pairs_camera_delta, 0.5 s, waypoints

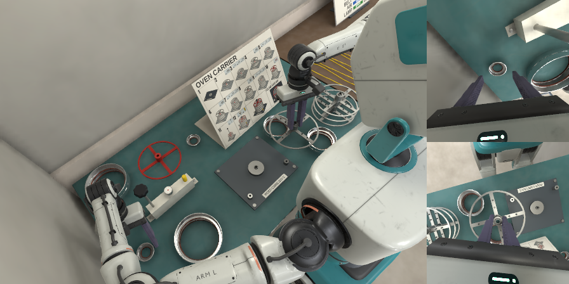R 290 -64 925, 15 69 71, -94 31 -10, 24. L -228 336 814, 23 79 56, 91 -38 16, 84. Base. Camera 895, -8 -55 -83

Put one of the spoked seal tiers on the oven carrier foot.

R: position x=-125 y=+106 z=-17 rotation rx=-0.6 ry=-0.9 rz=-0.7 grip=-23 | L: position x=+0 y=+1 z=+0 rotation rx=+0.0 ry=+0.0 rz=-0.1 | base forward=+0 left=+0 turn_left=+0.0
